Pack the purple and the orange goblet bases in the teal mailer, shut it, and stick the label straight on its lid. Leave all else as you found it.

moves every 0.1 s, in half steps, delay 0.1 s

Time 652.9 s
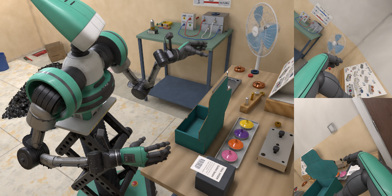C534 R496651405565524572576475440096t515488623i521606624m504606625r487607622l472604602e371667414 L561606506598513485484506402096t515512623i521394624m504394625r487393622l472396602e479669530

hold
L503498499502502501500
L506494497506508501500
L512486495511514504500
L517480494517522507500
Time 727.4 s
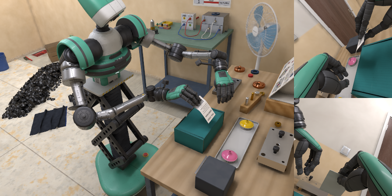C534 R546646462581547465538412472000t515539624i521549625m504550625r488547622l472549610e420652450 L576657475499595469502531595004t515463624i521443626m504444625r487443622l472441609e535640580

hold
R499518502503500499500
R497538505505500498500
R497546505505500498500
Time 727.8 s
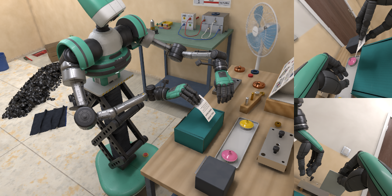C534 R546647463582547466538412471000t515539624i521549625m504550625r488547622l472549610e420653450 L576657475499595469502531595004t515463624i521443626m504444625r487443622l472441609e535640580

R498540503
R497534505
R494530506
R490526506
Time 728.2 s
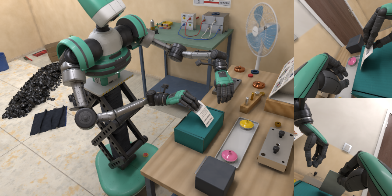C534 R546656464582547467537413469000t515539624i521549625m504550625r488547622l472549610e419656453 L576657475499595469502531595004t515463624i521443626m504444625r487443622l472441609e535640580

R487524506e493504501 L498500499
R486524508 L488504484
R488522509 L477512468
R491524508 L462520446
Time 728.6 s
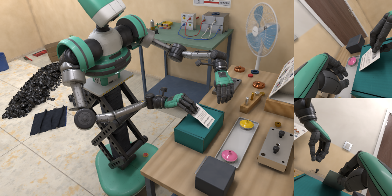C534 R544661466582547467537413469000t515539624i521549625m504550625r488547622l472549610e417658454 L575658474499595469502531595004t515463624i521443626m504444625r487443622l472441609e535640580

R491526504 L451528433
R493526505 L445532427
R494522503 L451532433
R495514504 L463532452
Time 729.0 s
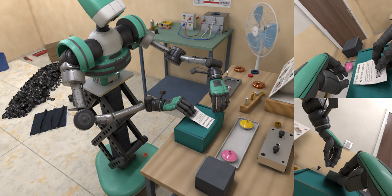C534 R542666467582547467537413469000t515539624i521549625m504550625r488547622l472549610e416659455 L566663462499595469502531595004t515463624i521443626m504444625r487443622l472441609e533642572

L478534469
L487532486
L493528492
L497516498
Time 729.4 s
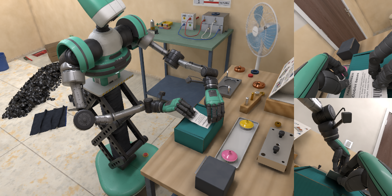C534 R541668467582547467537413469000t515539624i521549625m504550625r488547622l472549610e415660456 L561670454499595469502531595004t515463624i521443626m504444625r487443622l472441609e529644567

hold
hold
L500506500
Lt499502501
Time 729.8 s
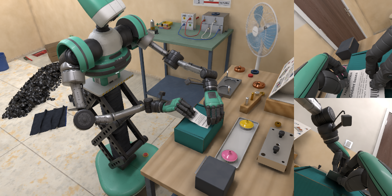C534 R541668467582547467537413469000t515539624i521550625m504550625r488547622l472549610e415660456 L560671454499595469502531595003t515461624i521443626m504444625r487443622l472441609e529645567

Rt501506498i500497499m500498499 L500508500t499503501
R501498498t500501500i500501500m500499500 L500510500
Rt500499500m500501500r500501500l500501500 L500512500
R503496499t500498500i500502501m500502500r500502500l500502500 L500516500t499504501
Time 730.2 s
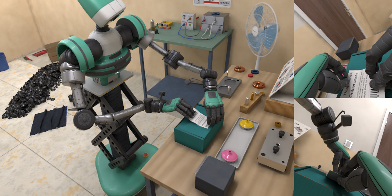C534 R541668467582547467537413469000t515538624i521550625m504550625r488547622l472549610e415660456 L560671454499595469502531595002t515461624i521443626m504444625r487443622l472441609e529645567

Rt500498500i500504501m500503500r500503500l500503500
R504498498t500498500i500508502m500504500r500504500l500504500 Lt500505501
R502498497t501493500i500513501m500509500r500512500l499511500
Rt501492499l499512500 Lt500506502
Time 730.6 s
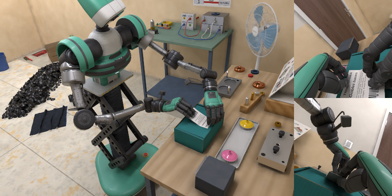C534 R542668467582547467537413469002t514535625i520550625m504553625r488550622l473551609e415659456 L560671454499595469502531595002t515460624i521443626m504444625r487443622l472441609e529645567

R502498497t501493499i500508499m500506500r500507500l500508500 Lt500507502
Rt501496499r500504500l500505500
R500496500 Lt499507502
R496498502t501500500 Lt499508502
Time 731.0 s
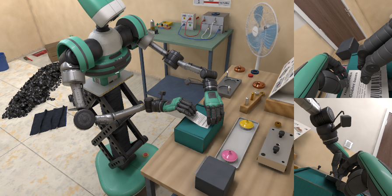C534 R542667467582547467537413469020t515527624i520561626m504561625r488560622l472562609e416659455 L560671454499595469502531595002t515461624i521443626m504444625r487443622l472441609e529645567

R493498505t501501500
R492498507t501502500 Lt499508502
R489498507t501503500
R488496509 Lt498508502
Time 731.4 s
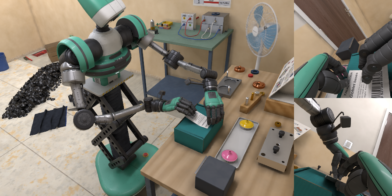C534 R541667467582547466537412469021t515526624i520562626m504561625r488562622l472564610e415660455 L560671454499595469502531595003t516461624i521443626m504444625r487443622l472441609e529645567

R484496512t501503500
R483496513t502503499 Lt496508502
R478496518t502503499e488498498
R475498516t500502500e486498497 Lt495509502
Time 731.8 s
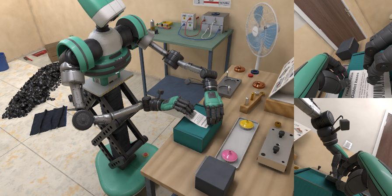C534 R539666469582547467537412469018t515529624i520562626m504561625r488562622l472564610e413660456 L560671454499595469502531595003t517462624i521443626m504444625r487443622l472441609e529645567

R473498512t499502501e481498496
R470498508502502505500e476500493
R474494481500504512500e477490484 L504518500t495509501
R486494444500508521500e482478471
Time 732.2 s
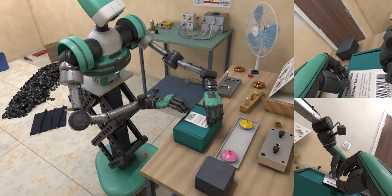C534 R533666472581548466538413469016t515531625i520562626m504561625r488562622l472564610e409659455 L560671454499595469502531595004t516462625i521443626m504444625r487443622l472441609e529645567

R497494411499510527500e487466463
R502494402499510530500e492462461 Lt494510502
R503504417500508525500e493468471
R502522444499506518500e497484485
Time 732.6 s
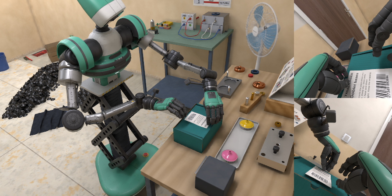C534 R530665458570560462550420467015t515532625i520562626m504561625r488562622l472564610e406654448 L560671454499595469502531595004t516462624i521443626m504444625r487443622l472441609e529645566

R502536471499504511500e498498499
R502538488e500506504
R502526497 Lt494509502
R503516499
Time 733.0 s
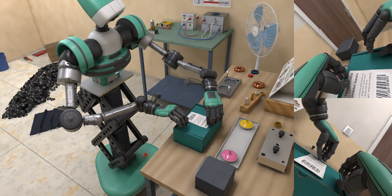C534 R530670450564565459555424465015t515532625i520562626m504561625r488562622l472564610e406652447 L560671454499595469502531595004t516462624i521443626m504444625r487443622l472441609e529645566

R503510499
Rt500495501 Lt494510501
Rt500493501
hold
Rt500491502 L502516504t494510502
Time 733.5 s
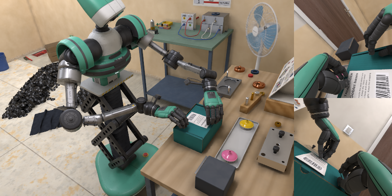C534 R529671450564565459555424465010t515537623i520562626m504561625r488562622l472564610e406653447 L560671454499595469502531595004t515462624i521443626m504444625r487443622l472441609e529645566

R504508498t499490502 L497514505
L492512509
Rt499489502 L489510512500498500500t496512502
Rt499488503 L480510519t499512502
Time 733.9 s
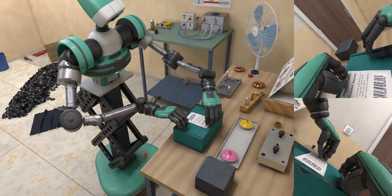C534 R529671450564565459555424465011t515536623i520562626m504561625r488562622l472564610e406653447 L558671455500595469502531595003t510461624i521443626m504444625r487443622l472441609e529646568

Rt499488503 L473510524t501512502
Rt499487503 L466512527t503510502e500512537
Rt499486503 L466512527t505509502
L465512526t506508503
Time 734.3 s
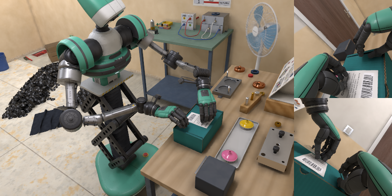C534 R530671450564565459555424465012t515535623i520562626m504561625r488562622l472564610e406652447 L553671459500595468502532595006t508465624i521443626m504444625r487443622l472441609e529648574

Rt500485503 L465514526t507507503
L465514526t508507502
Rt500484503 L465514526t508507502
R503512499 L468512523
